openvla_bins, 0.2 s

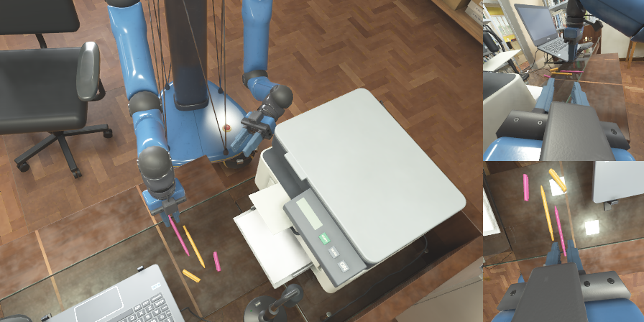R -191 156 1040, 3 69 73, -87 38 -32, 17. L -1 -36 1123, -56 74 -37, -77 -30 56, 36. Camera 1077, 7 -50 -87

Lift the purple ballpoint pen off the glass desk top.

127 132 136 128 128 128 46 127 132 135 128 128 128 98
